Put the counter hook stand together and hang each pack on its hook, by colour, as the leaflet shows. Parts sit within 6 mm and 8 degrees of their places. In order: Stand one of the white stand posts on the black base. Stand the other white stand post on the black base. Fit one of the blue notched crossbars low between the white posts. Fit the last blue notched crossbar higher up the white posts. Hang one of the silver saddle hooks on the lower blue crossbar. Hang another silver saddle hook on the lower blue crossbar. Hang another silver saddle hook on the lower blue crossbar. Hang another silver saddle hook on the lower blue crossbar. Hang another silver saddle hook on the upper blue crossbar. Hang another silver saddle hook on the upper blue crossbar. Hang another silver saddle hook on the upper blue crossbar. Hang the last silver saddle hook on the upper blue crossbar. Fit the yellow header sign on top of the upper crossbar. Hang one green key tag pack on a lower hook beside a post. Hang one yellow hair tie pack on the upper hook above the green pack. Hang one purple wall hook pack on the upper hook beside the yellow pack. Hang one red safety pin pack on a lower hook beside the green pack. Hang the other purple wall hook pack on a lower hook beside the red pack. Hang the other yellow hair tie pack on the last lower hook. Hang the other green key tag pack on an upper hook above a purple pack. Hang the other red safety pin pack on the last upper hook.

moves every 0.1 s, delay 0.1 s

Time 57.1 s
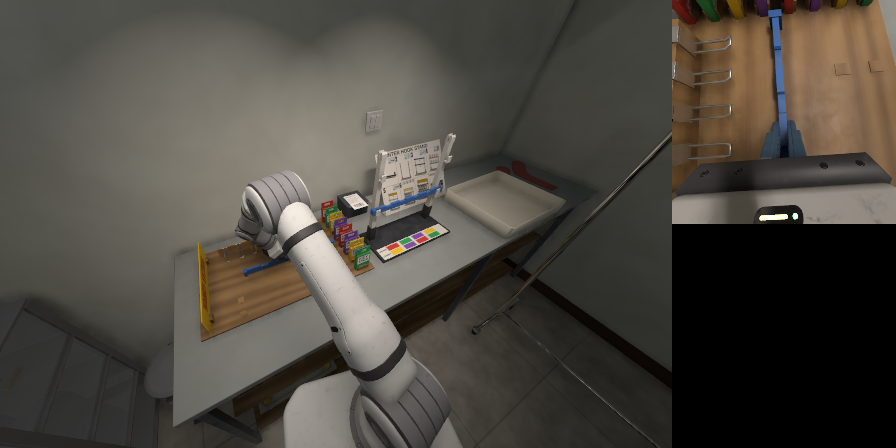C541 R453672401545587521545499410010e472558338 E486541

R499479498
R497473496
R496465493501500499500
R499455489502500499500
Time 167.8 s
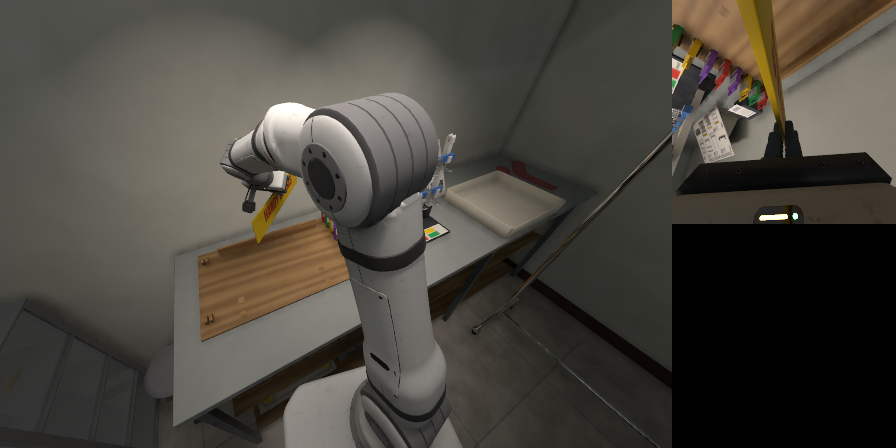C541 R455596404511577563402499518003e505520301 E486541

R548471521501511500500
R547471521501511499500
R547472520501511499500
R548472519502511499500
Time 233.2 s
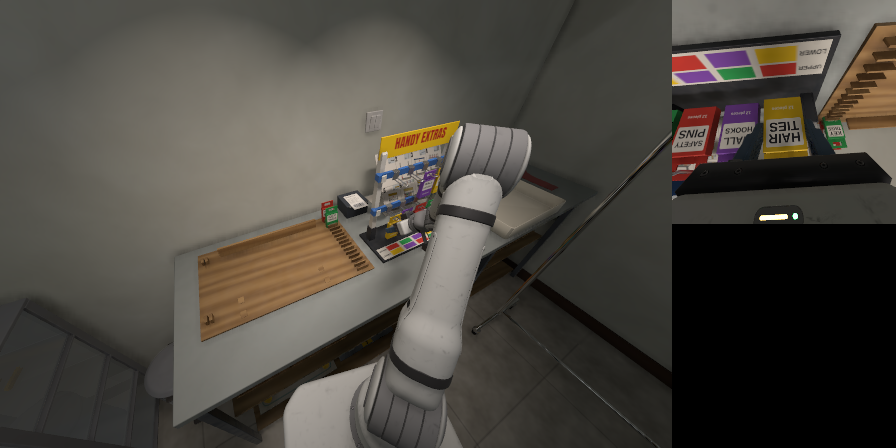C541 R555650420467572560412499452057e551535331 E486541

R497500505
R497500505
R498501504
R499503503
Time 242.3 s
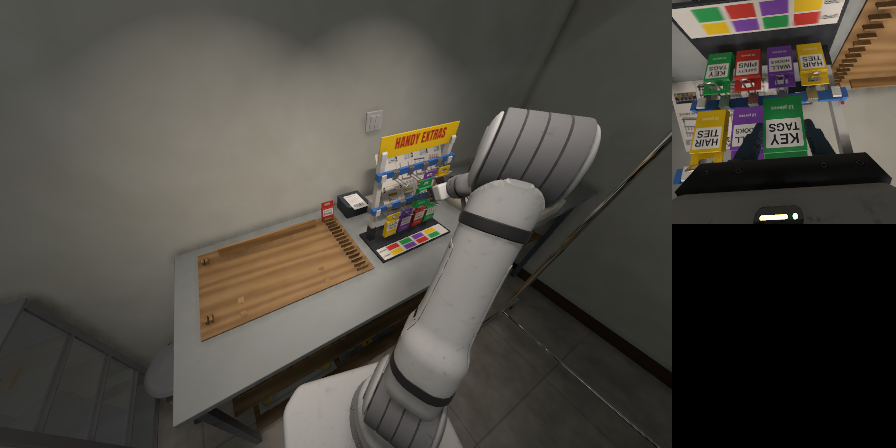C541 R574611422463565567412499453057e552526315 E486541

R498501505
R498501505
R498500505
R498500505
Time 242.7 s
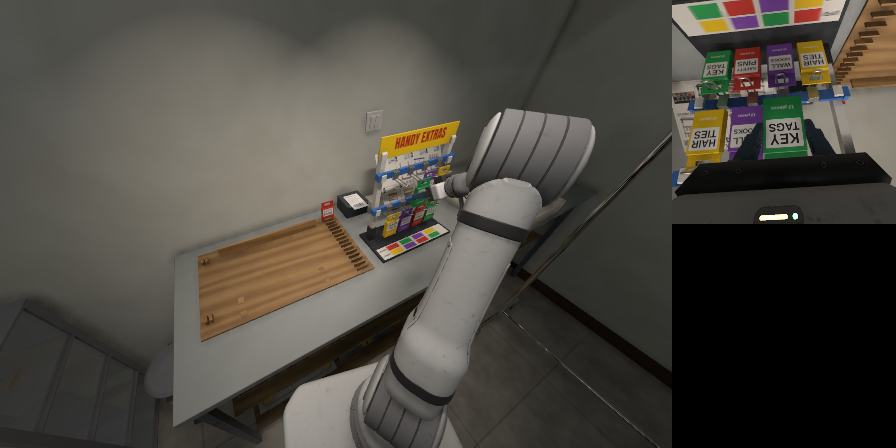C541 R573612424463565567412499453057e553527316 E486541

R497500505
R497500505
R497501505
R497502505
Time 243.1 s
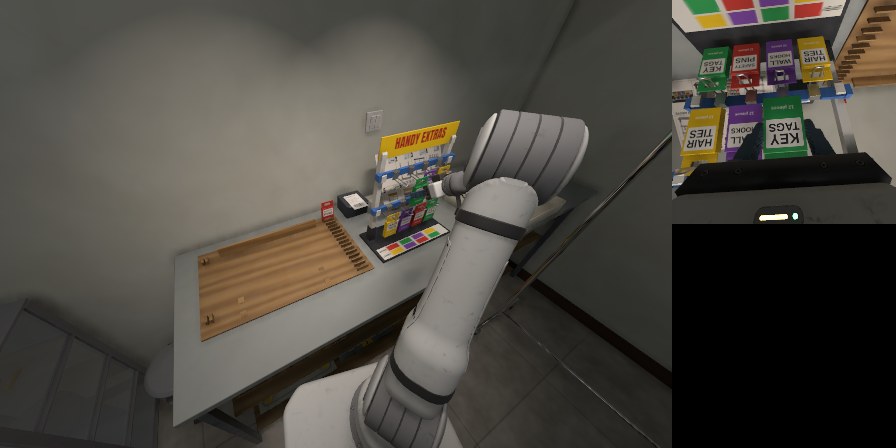C541 R572612426463565567412499453057e552527317 E486541

R496502505
R496500504
R497499504
R498499505
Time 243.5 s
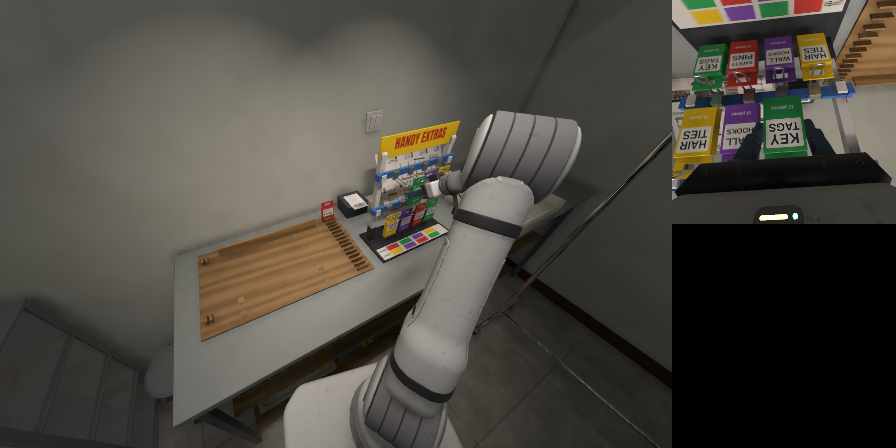C541 R570613428463565567412499453057e552528319 E486541

R498500506
R497500505
R497500505
R497500505
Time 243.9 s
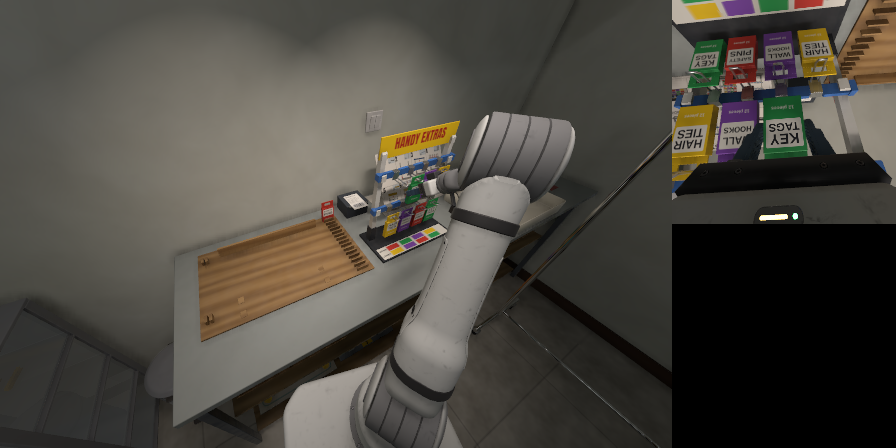C541 R569613430463565567412499453057e552528320 E486541

R497502504
R498503503
hold
R500501501
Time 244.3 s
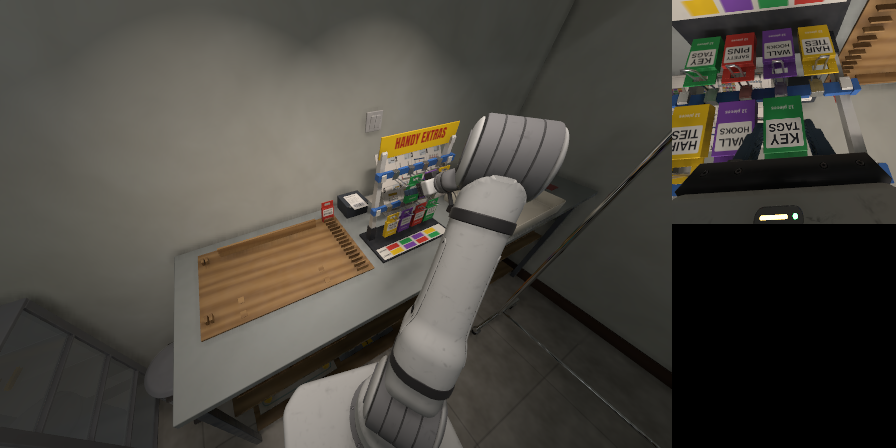C541 R568614432463565567412499453057e552529321 E486541

hold
hold
R500500499500499500510
R500500499500499500503
R500499499500500500500
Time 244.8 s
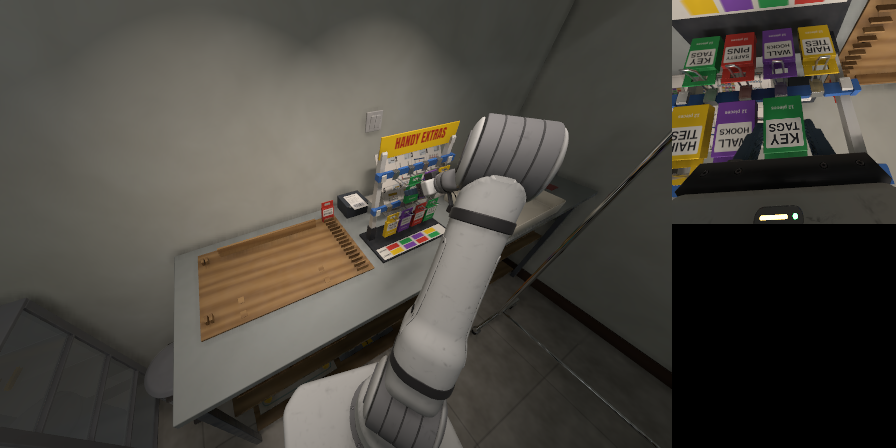C541 R568614432463565567412499452057e552529322 E486541

R503495495
R506489489
R508485484
R508486481499500499500
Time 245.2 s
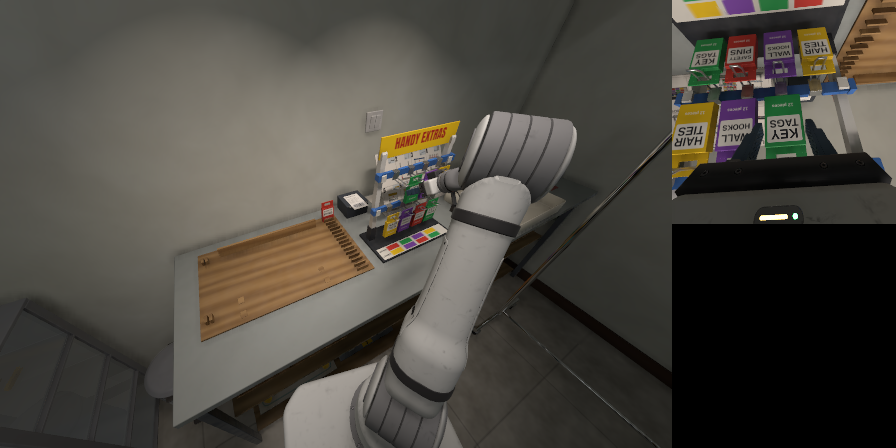C541 R570611429463565567412499452060e552528319 E486541

R504494474496501499500
R497504466493502498518
R483513461490502496500
R469517460488502496500
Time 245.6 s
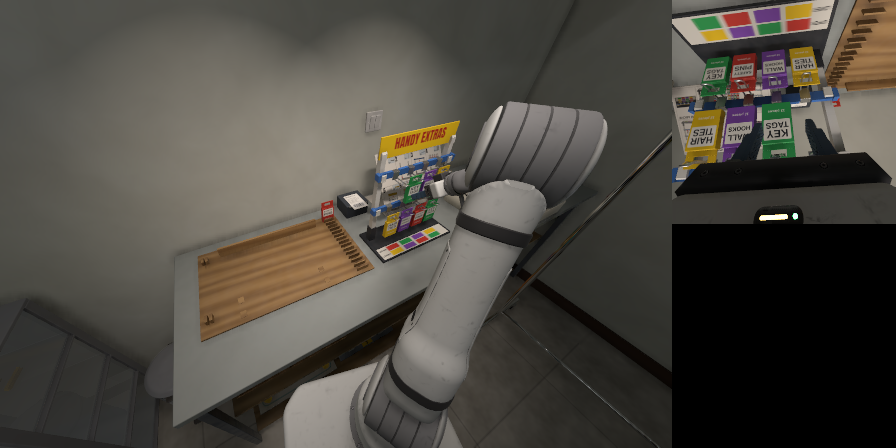C541 R570610417466570563411498454061e549524312 E486541

R457517467489501496500
R450516476491501497500
R446514488492501497500
R444513497493500498500
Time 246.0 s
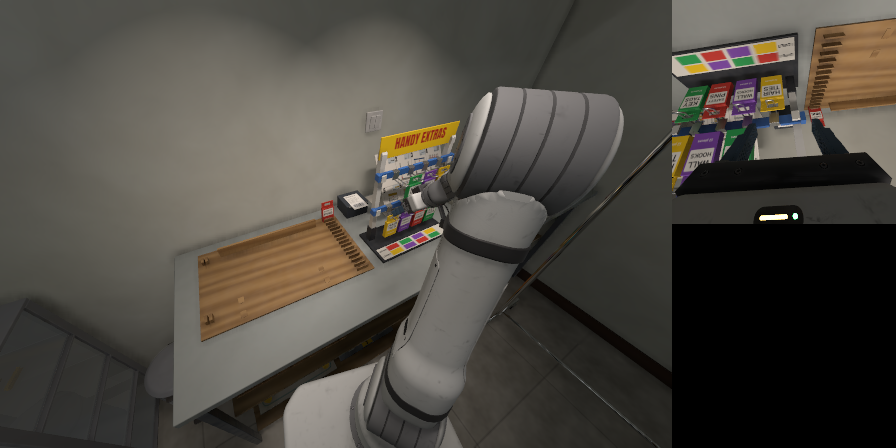C541 R552617404471580553410496456078e540519303 E486541

R444511506495499498500
R445511512496499499500
R446511518497500499500
R448512523498500499500
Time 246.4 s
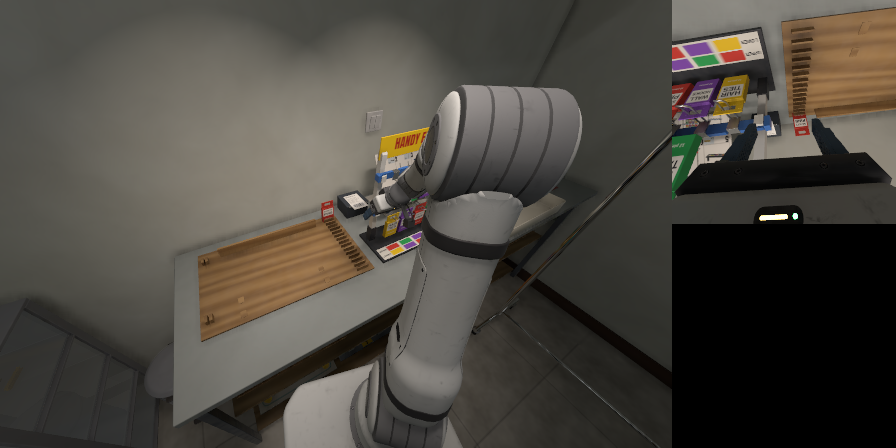C541 R529622407474584547410496456078e533518304 E486541

R452513529499499499500
R455515533
R459517537500499499500
R463519540
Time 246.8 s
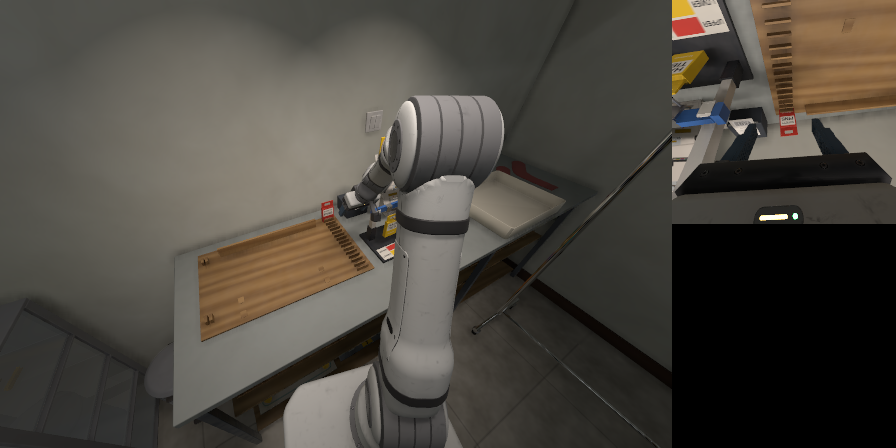C541 R511627417475585545410497456078e527522315 E486541

R468522543500500499500
R473525545
R478528546500500499500
R484531545
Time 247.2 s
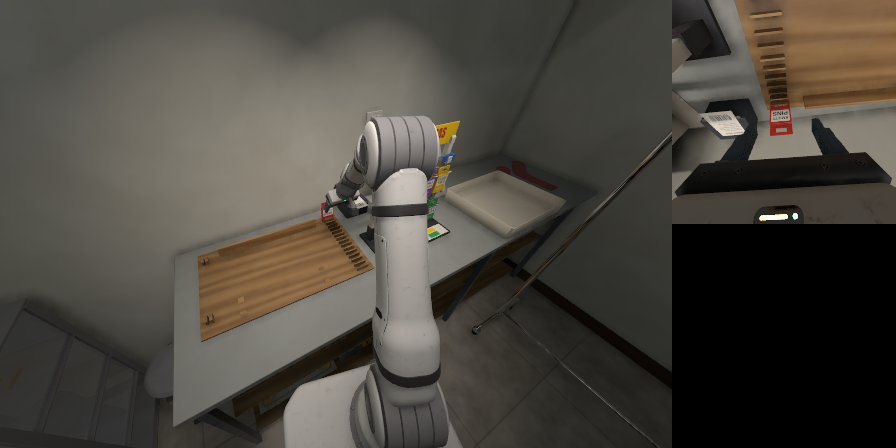C541 R496637437476586545410498456078e520532332 E486541

R489533540500500499500
R493533534500500499500
R496527524
R498519514
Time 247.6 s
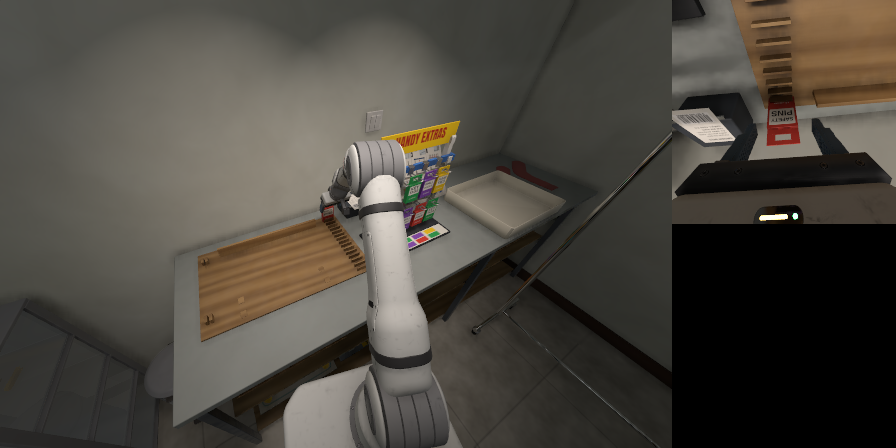C541 R491649451478587544411500455078e516547348 E486541

R500509506
hold
hold
hold
R500500500
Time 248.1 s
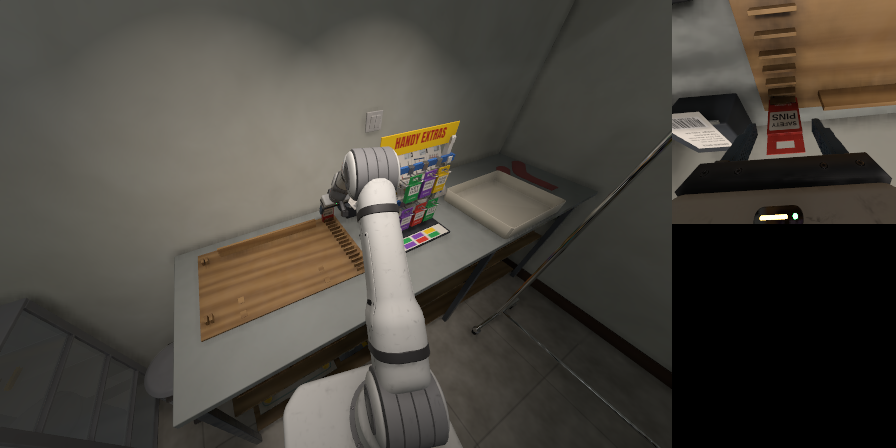C541 R490655455478587544410500455078e515551352 E486541

hold
R499504502
R498510505499500500490
R496516508
R495519510
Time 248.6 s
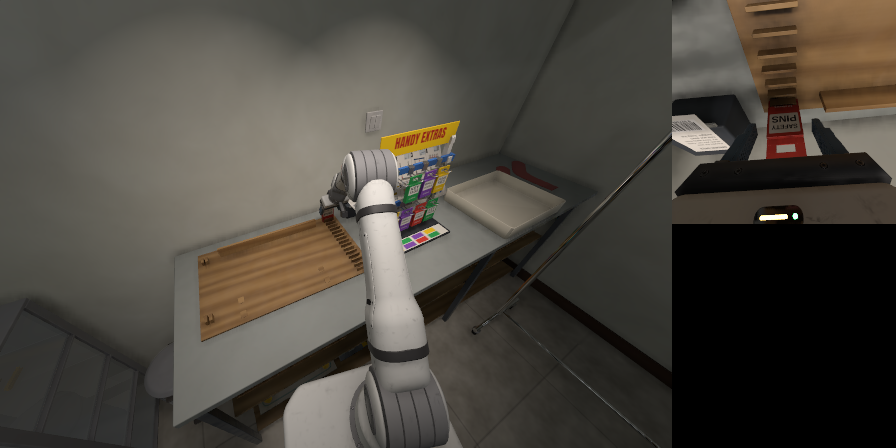C541 R490657456478587544410499455078e515553354 E486541

R495516509
R497511506
R499506503
hold
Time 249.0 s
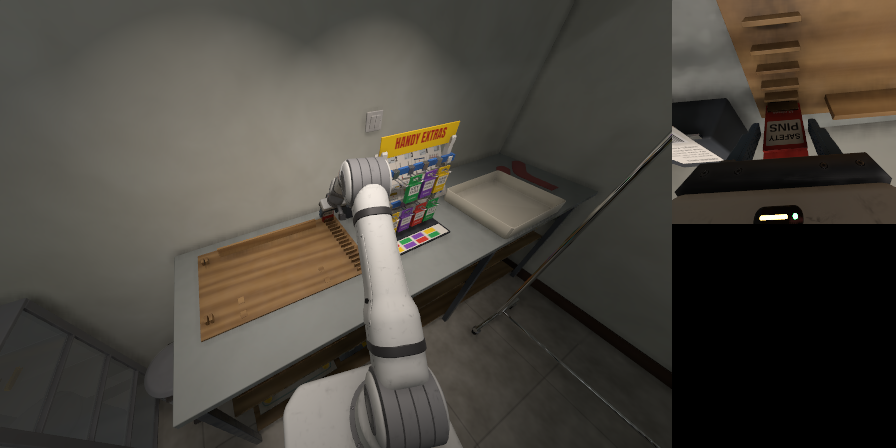C541 R488663459478587544410499455068e514559358 E486541

R500500500
R500499499500500500486
hold
hold
R500500500
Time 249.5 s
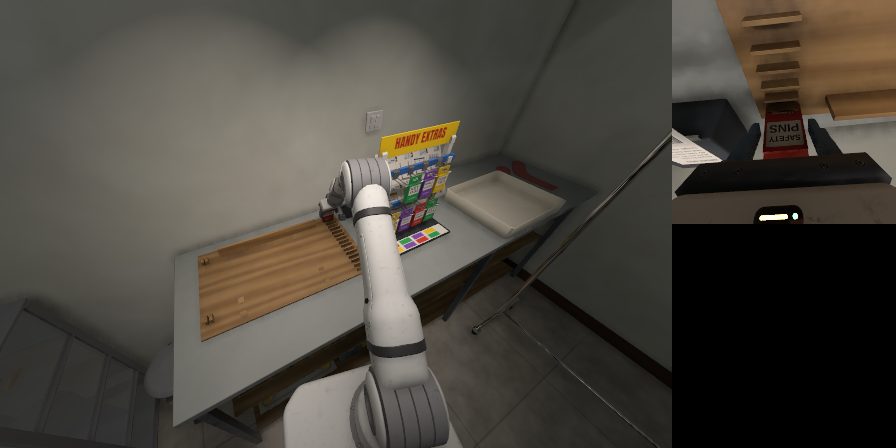C541 R488664459478587544410499455064e514560358 E486541

hold
hold
R500499500500500500497
R500492500500500500497
R500483500500500500497
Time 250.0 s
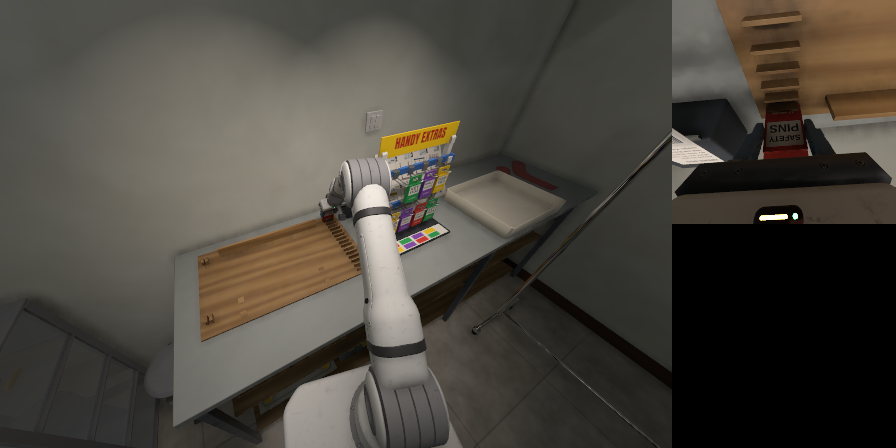C541 R488663459478587544410499455057e514560358 E486541

R499470498500500500497
R498461495
R498455485500499502500
R500454474500499503500
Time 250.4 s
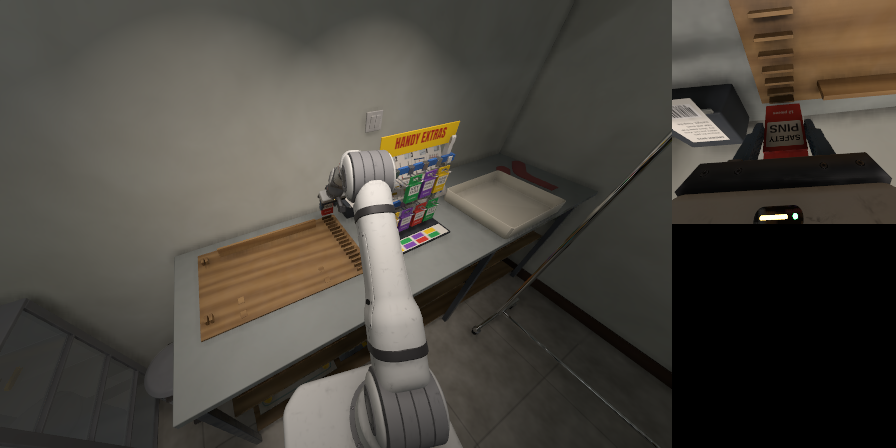C541 R487650458478587544410499455057e514554354 E486541

R506460463500499503500
R513467457499499502500
R521475454499499502500
R527479454
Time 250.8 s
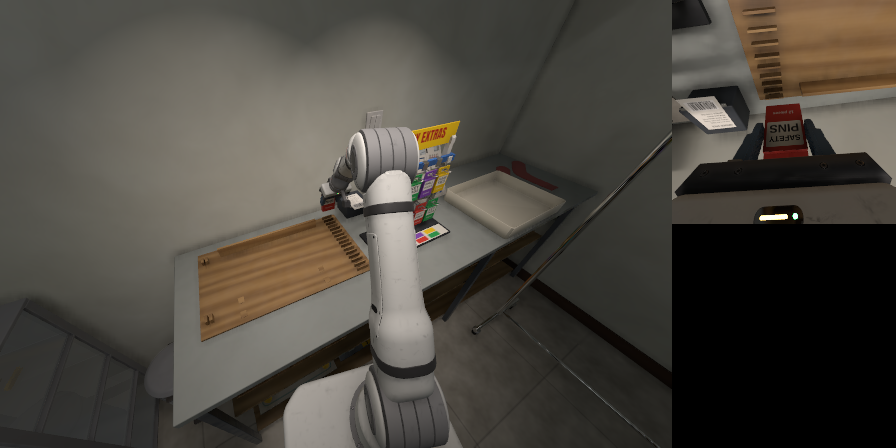C541 R491635443474586543411496454057e518539340 E486541

R531483455
R534485458
R538487460500500499500
R542487462
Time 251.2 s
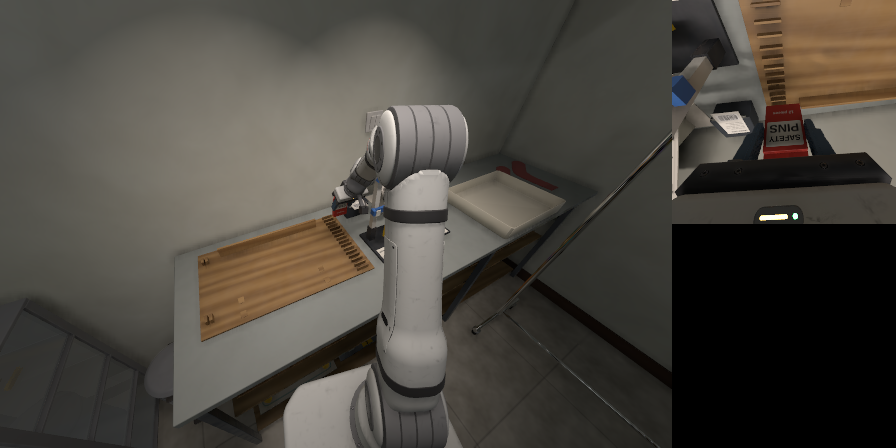C541 R504627424473586543411495454057e524527324 E486541

R544487463499500498500
R545488466499501498500
R547488469500501498500
R549488471500500498500
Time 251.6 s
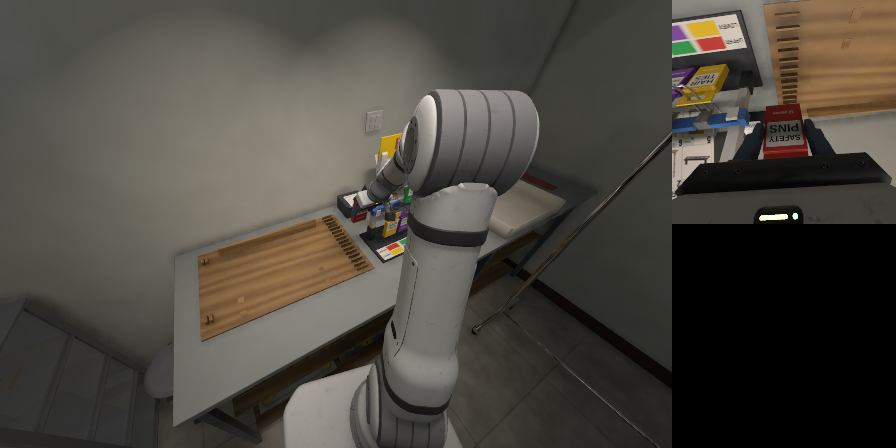C541 R522622410475586544411497454057e529520309 E486541

R551488474500500498500
R552488478499500497500
R554486485
R555485492500500498500
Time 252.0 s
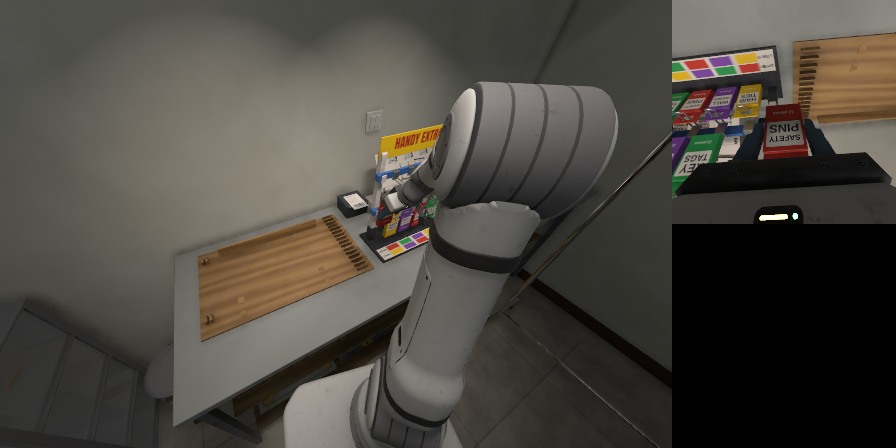C541 R543617400477587544411499454057e533517299 E486541

R549487504500499499500
R539489516
R521494525500499500500
R506498527500499501500
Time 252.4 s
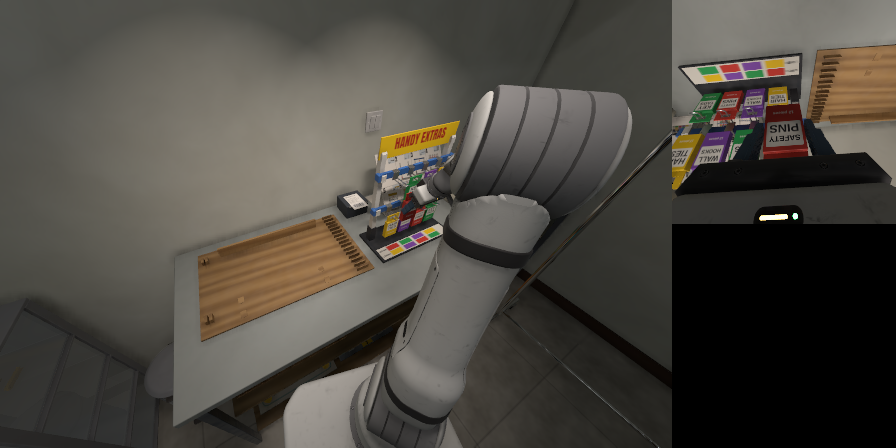C541 R561611403477587543412500453057e538518301 E486541

R496500522
R494501517
R496501509
R498500503
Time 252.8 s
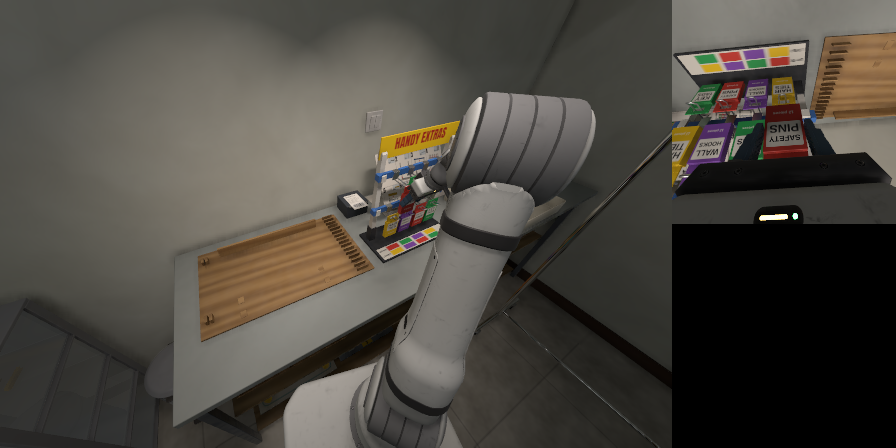C541 R560611411476587543412499452057e541521308 E486541

hold
hold
R500500500
R499501502
R499501504
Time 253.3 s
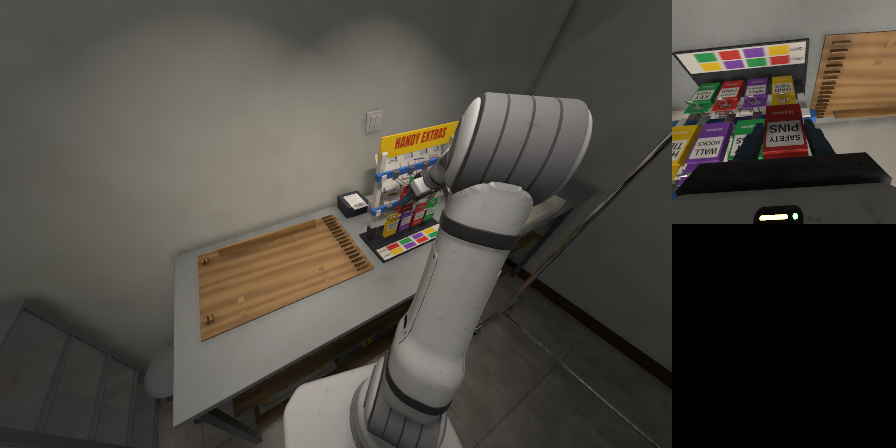C541 R559611412476587543412499452057e541521309 E486541

R498501506
R498500506
R498500505
R498500505
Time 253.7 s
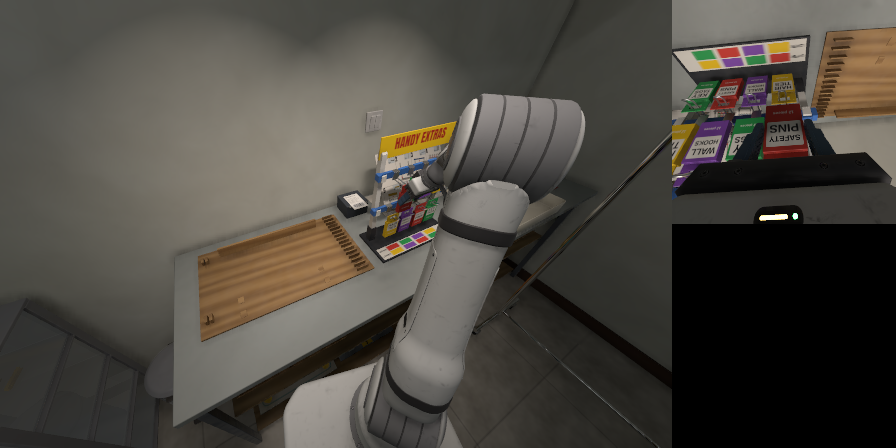C541 R559612414476587543412499452057e541522310 E486541

R497501505
R496501505
R496501504
R497501504
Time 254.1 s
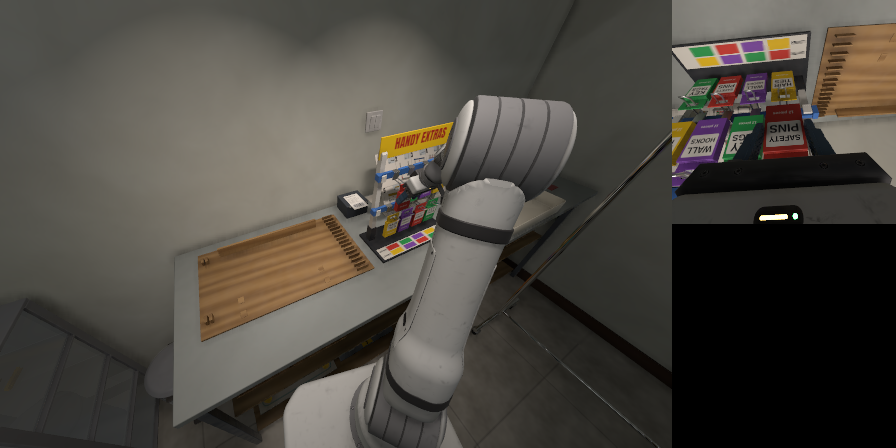C541 R557612416476587543412499452057e541522312 E486541

R497500505
R497500505
R497500505
R497500505
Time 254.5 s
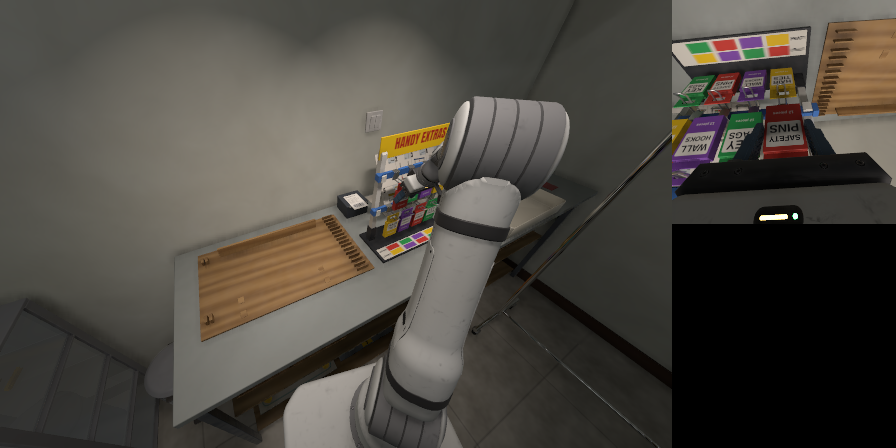C541 R556613418476587543412499452057e541523313 E486541

R497500505
R497500505
R497500505
R498501505
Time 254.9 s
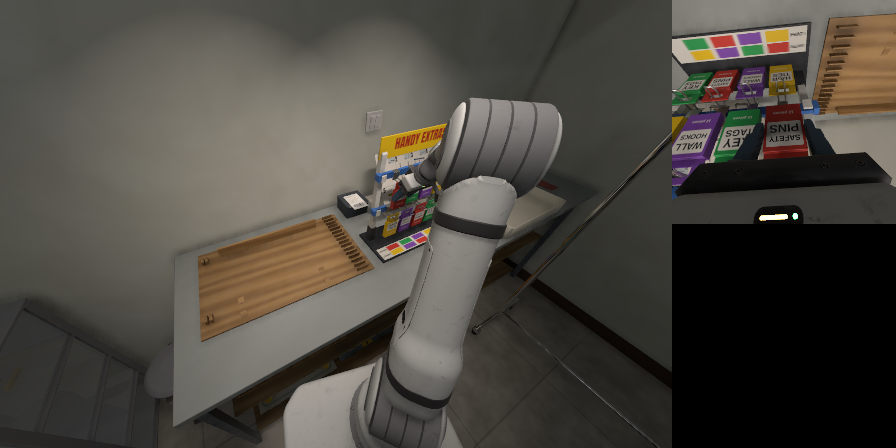C541 R555613420476587543412499452057e541523315 E486541

R498502504
R499502502
hold
R500501500
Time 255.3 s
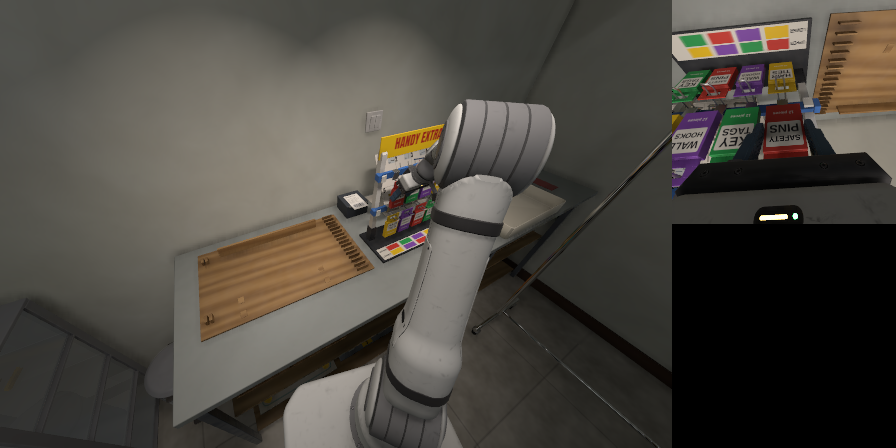C541 R554613422476587543412499452057e541524316 E486541

hold
R500500500500500499504
hold
hold
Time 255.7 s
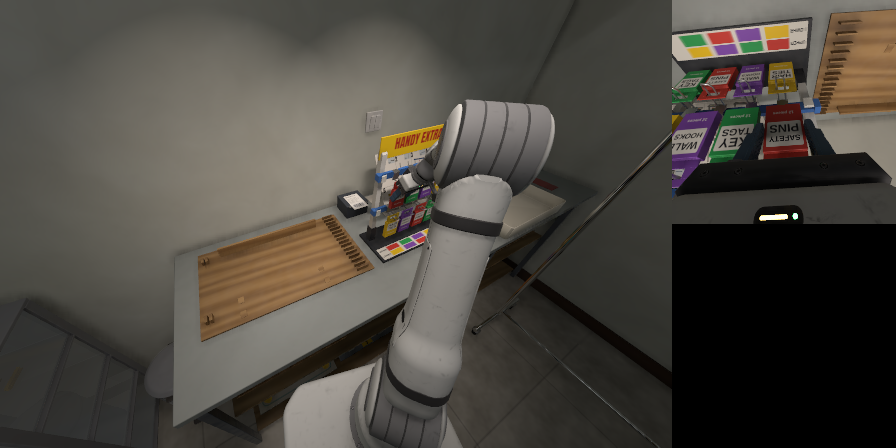C541 R554614422476587543412499452057e541524316 E486541

R501496498
R503491495
R505483490
R508477485500500500529
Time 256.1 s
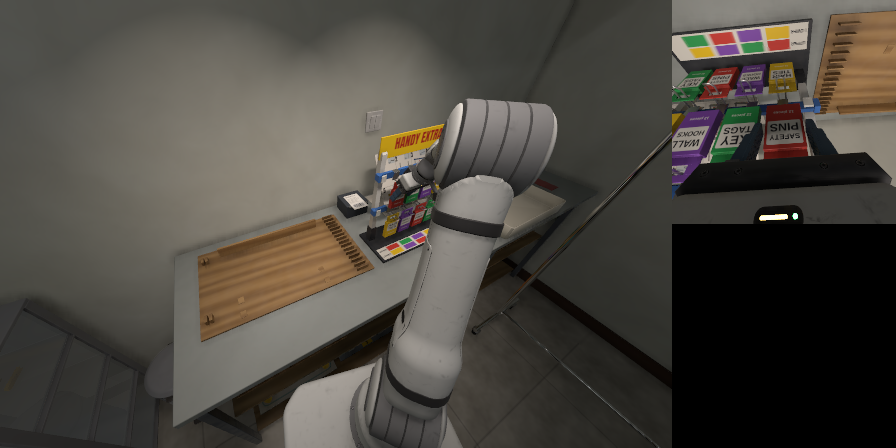C541 R554612421477587543412500452061e541524315 E486541

R512474477
R516474470
R517477468
R515481471
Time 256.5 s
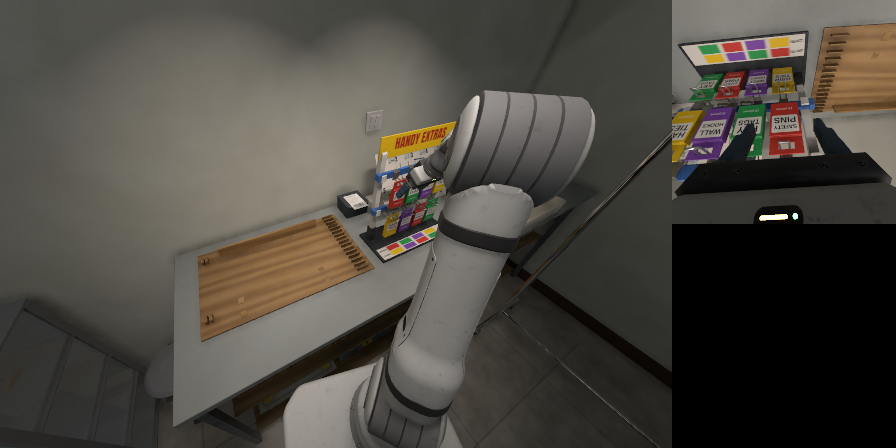C541 R558603414477587543412500453083e540520306 E486541

R511486479
R507491486
R504495492
hold
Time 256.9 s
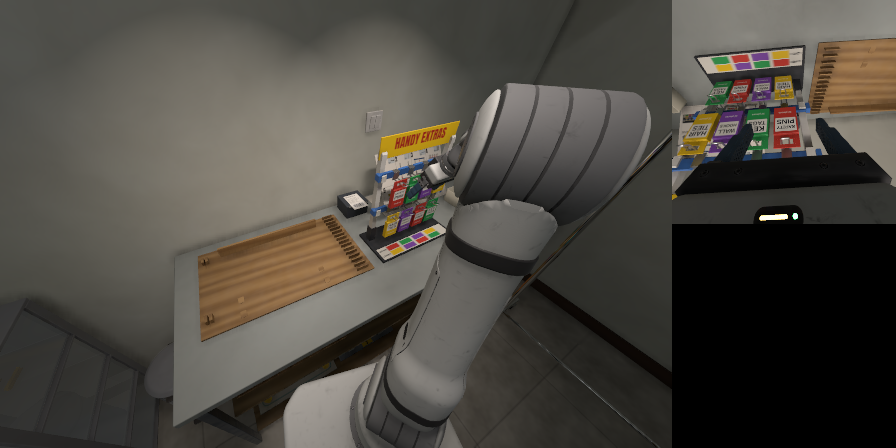C541 R564596403476587544412500453090e538517298 E486541

hold
hold
hold
hold
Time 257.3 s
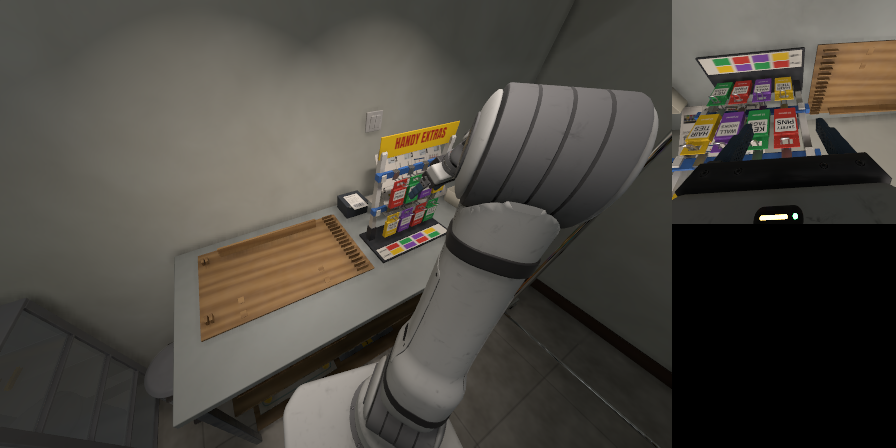C541 R565595402476587543412500452090e538517297 E486541

hold
hold
hold
hold
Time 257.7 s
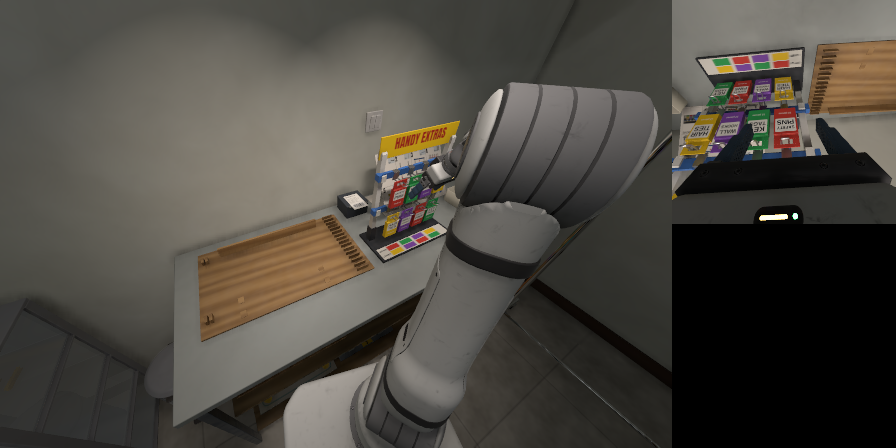C541 R565595402476587543412500452090e538517297 E486541

hold
hold
hold
hold
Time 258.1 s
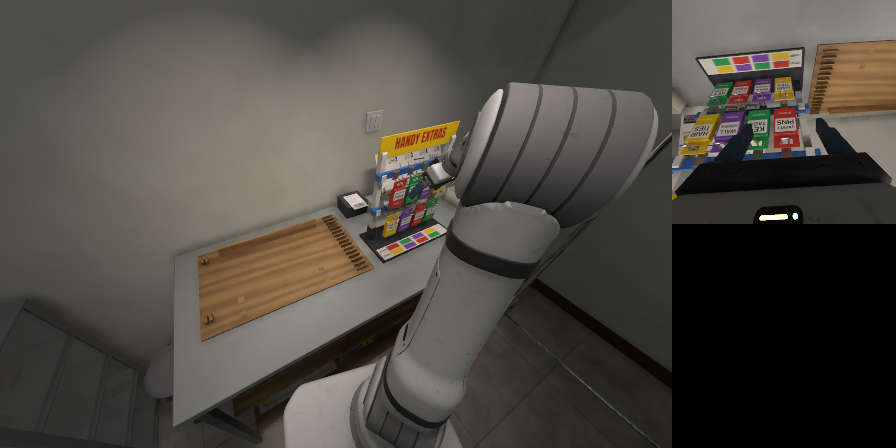C541 R565595402476587543412500452090e538517297 E486541

done
